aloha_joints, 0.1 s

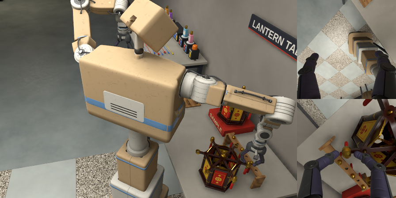R joints 76 84 -125 92 -41 -2 7, 195 -567 198, -2 1 -100, -1 100 1, 33, tips 0 -25 146, 0 25 147. L joints 132 38 -112 111 -84 32 -111, 352 280 544, 0 0 -100, 0 -100 0, 126, tips 0 75 146, 0 -74 147. Torso joints 733. Base. Camera -760 -415 1231, 71 33 -62, 44 -90 2
[2.306, 0.663, -1.951, 1.945, -1.461, 0.560, -1.939, 1.00, 0.000, 0.075, 0.146, 0.000, -0.074, 0.147, 1.320, 1.467, -2.187, 1.607, -0.719, -0.040, 0.114, 0.26, 0.000, -0.025, 0.146, 0.000, 0.025, 0.147, 0.733, 0.000, 0.000, 0.000]

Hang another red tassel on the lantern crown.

[2.307, 0.664, -1.951, 1.946, -1.462, 0.560, -1.938, 1.00, 0.000, 0.075, 0.146, 0.000, -0.074, 0.147, 1.378, 1.521, -2.142, 1.655, -0.822, -0.054, 0.069, 0.29, 0.000, -0.027, 0.146, 0.000, 0.026, 0.147, 0.733, 0.000, 0.000, 0.000]
